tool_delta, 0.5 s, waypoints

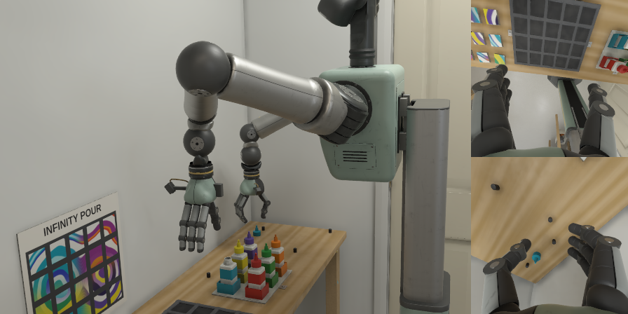R 40 625 1911, 0 100 -1, -95 0 -31, 62, tips 0 -40 145, 23 39 146, 0 39 147, -23 39 147. L -95 450 1245, 0 100 0, 37 0 93, 126, tips 0 76 145, 23 -74 147, 0 -74 147, -23 -74 147. Base. Camera 1575, -1 20 98, 100 4 0

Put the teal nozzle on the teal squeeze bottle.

R367442563500499502501t500500500m500500500r500500500 L500501500500500500500 B500500500
